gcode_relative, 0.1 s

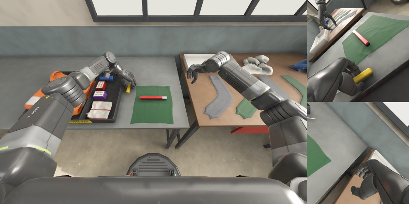R 602 -247 92, 0 0 -100, 97 22 0, 36, tips 15 21 124, 21 72 125, 4 72 125, -13 73 122, -28 75 110. L 604 178 17, 0 11 -99, 5 99 11, 25, tips 15 -27 124, 21 -68 125, 4 -67 125, -13 -66 122, -27 -70 109. Base. Head 0 52. Camera 93 -1 560, 57 0 -82, 0 -100 0

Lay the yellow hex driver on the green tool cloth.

T1 G91 G1 X0.0 Y0.0 Z0.0 A0.0 B0.0 C0.0 S35.6
T2 G91 G1 X0.0 Y0.0 Z0.0 A0.0 B0.0 C0.0 S19.0
T2 M100 (thumb) 0.1 -1.7 0.3
T2 M100 (index) 0.0 1.7 0.0
T2 M100 (middle) 0.0 1.9 0.0
T2 M100 (ring) 0.0 2.2 0.0
T2 M100 (little) 0.2 1.9 0.0
